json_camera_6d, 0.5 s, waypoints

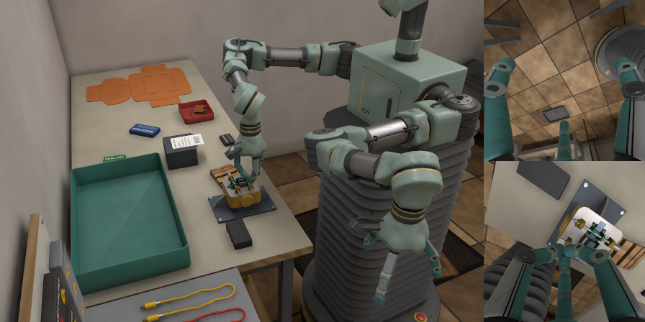R 27 47 1317, 3 86 50, -33 -47 82, 0, tips 0 -9 145, 5 4 144, -6 4 144. L 306 221 885, 4 83 56, -43 -49 76, 142, tips 0 82 147, 71 -41 147, -71 -41 147. Base. Camera 903, -4 -83 -55
{"right": {"position": [0.027, 0.047, 1.317], "rotation": [-0.942, 0.189, -0.277, -0.335, -0.466, 0.819], "gripper": 0.000, "thumb": [0.000, -0.009, 0.145], "index": [0.005, 0.004, 0.144], "middle": [-0.006, 0.004, 0.144]}, "left": {"position": [0.306, 0.221, 0.885], "rotation": [-0.904, 0.265, -0.336, -0.426, -0.491, 0.760], "gripper": 0.142, "thumb": [0.000, 0.082, 0.147], "index": [0.071, -0.041, 0.147], "middle": [-0.071, -0.041, 0.147]}, "base": [0.000, 0.000, 0.000]}

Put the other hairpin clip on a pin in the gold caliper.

{"right": {"position": [0.027, 0.049, 1.318], "rotation": [-0.942, 0.189, -0.278, -0.335, -0.464, 0.820], "gripper": 0.000, "thumb": [0.000, 0.003, 0.139], "index": [-0.006, -0.004, 0.137], "middle": [0.006, -0.006, 0.135]}, "left": {"position": [0.306, 0.221, 0.885], "rotation": [-0.904, 0.265, -0.336, -0.426, -0.491, 0.760], "gripper": 0.142, "thumb": [0.000, 0.082, 0.147], "index": [0.071, -0.041, 0.147], "middle": [-0.071, -0.041, 0.147]}, "base": [0.000, 0.000, 0.000]}
